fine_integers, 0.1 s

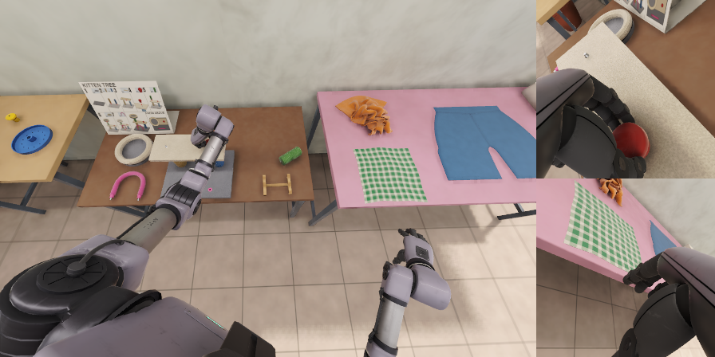R 469 -390 918, 16 -19 -97, 99 4 15, 96, tips 15 -12 123, 26 105 124, 5 106 125, -16 106 122, -40 102 103. L 519 515 908, 13 -13 -98, 38 -91 17, 34, tips 15 -23 124, 23 -72 125, 5 -72 125, -11 -40 61, -27 -37 56. Base. Head 28 67. Camera 212 28 1629, 35 19 -92, 47 -88 0
46926,-39031,91751,20216,20701,-418,9600,1503,-1210,12305,2592,10548,12442,500,10637,12530,-1611,10624,12172,-3973,10206,10316,51856,51486,90826,29186,5986,1524,3428,1532,-2293,12412,2276,-7239,12541,500,-7202,12541,-1140,-3993,6098,-2706,-3736,5574,0,0,0,4896,11625

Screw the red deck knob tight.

46949,-39020,91757,20211,20693,-419,9600,1499,-1201,12307,2592,10539,12445,500,10631,12533,-1610,10615,12175,-3972,10200,10320,51911,51470,90923,29619,-720,934,1969,1637,-4280,11925,2180,-6032,12257,500,-6123,12158,-1138,-3992,5903,-2704,-3736,5492,-2,-3,0,4896,11625
